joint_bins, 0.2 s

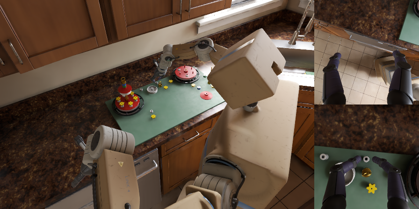R joints 95 28 -119 50 -54 -2 -127, 613 -429 48, 42 -22 -88, -45 -89 0, 26, tips 0 -22 146, 0 21 146. L joints 156 56 -125 120 -73 18 -128, 407 350 294, 47 -8 -88, -17 -98 0, 126, tips 0 75 146, 0 -74 147. Torso joints 566. Base. Camera 31 528 917, 37 -60 -70, -87 -49 -4

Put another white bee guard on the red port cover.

123 126 127 124 132 128 128 53 128 128 128 128 128 128 128 128 128 128 128 128 128 255 128 128 128 128 128 128 128 128 128 128
